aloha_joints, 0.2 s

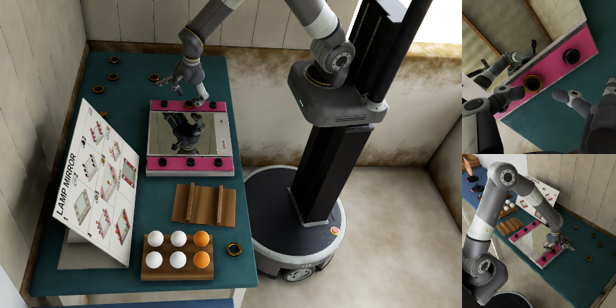R joints -6 36 -27 118 22 34 -4, 521 -147 903, 5 -4 -100, 67 -74 6, 48, tips 0 -37 158, 30 125 157, 0 34 160, -30 124 157. Torso joints 812. Base. Camera 731 1059 1923, -23 -64 -73, -97 22 11
[-0.110, 0.629, -0.478, 2.059, 0.383, 0.595, -0.072, 0.31, 0.000, -0.037, 0.158, 0.030, 0.125, 0.157, 0.000, 0.034, 0.160, -0.030, 0.124, 0.157, 0.812, 0.000, 0.000, 0.000]

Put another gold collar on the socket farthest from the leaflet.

[-0.031, 0.670, -0.479, 1.949, 0.335, 0.697, -0.131, 0.31, 0.000, -0.037, 0.158, 0.030, 0.125, 0.157, 0.000, 0.034, 0.159, -0.030, 0.125, 0.157, 0.812, 0.000, 0.000, 0.000]
